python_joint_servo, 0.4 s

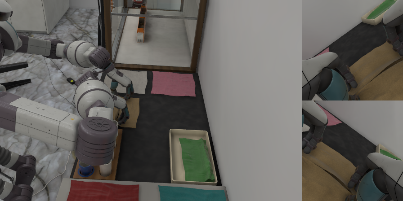R joints 114 34 -101 128 41 -93 107, 604 -13 21, 0 0 -100, 99 -17 0, 18, tips 22 35 153, 30 73 155, 6 74 154. L joints 70 51 -46 125 41 -78 40, 655 163 20, 0 0 -100, -95 31 0, 18, tips 22 -34 153, 30 -72 154, 6 -73 154. Torso joints 386. Base. Camera 483 -1104 927, 21 79 -58, 97 -22 5
right.servo_j([1.996, 0.596, -1.765, 2.239, 0.712, -1.616, 1.869])
right.gripper.move(0.018)
right.move_thumb(0.022, 0.035, 0.153)
right.move_index(0.030, 0.073, 0.155)
right.move_middle(0.006, 0.074, 0.154)
left.servo_j([1.215, 0.892, -0.806, 2.190, 0.724, -1.355, 0.700])
left.gripper.move(0.018)
left.move_thumb(0.022, -0.034, 0.153)
left.move_index(0.030, -0.072, 0.154)
left.move_middle(0.006, -0.073, 0.154)
torso.move(0.386)
base.move(0.000, 0.000, 0.000)

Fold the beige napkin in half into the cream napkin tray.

right.servo_j([1.994, 0.595, -1.770, 2.238, 0.705, -1.616, 1.870])
right.gripper.move(0.039)
right.move_thumb(0.022, 0.022, 0.154)
right.move_index(0.030, 0.089, 0.157)
right.move_middle(0.005, 0.088, 0.156)
left.servo_j([1.212, 0.892, -0.807, 2.189, 0.720, -1.350, 0.700])
left.gripper.move(0.042)
left.move_thumb(0.021, -0.020, 0.154)
left.move_index(0.030, -0.090, 0.156)
left.move_middle(0.005, -0.090, 0.156)
